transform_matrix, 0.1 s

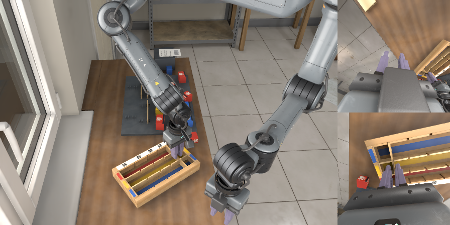R 265 -83 56, 0 0 -100, 97 -24 0, 13. L 460 213 204, 0 0 -100, 0 -100 0, 30. Base. Camera 895 374 946, -59 -46 -66, -63 78 1
right matrix: 0.244 0.970 0.002 0.265 0.970 -0.244 0.003 -0.083 0.003 0.001 -1.000 0.056; gripper: 0.013
left matrix: 1.000 0.003 0.001 0.460 0.003 -1.000 0.002 0.213 0.001 -0.002 -1.000 0.204; gripper: 0.030
base: 0.000 0.000 0.000

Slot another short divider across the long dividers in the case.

right matrix: 0.291 0.957 0.002 0.262 0.957 -0.291 0.003 -0.089 0.004 0.001 -1.000 0.091; gripper: 0.017
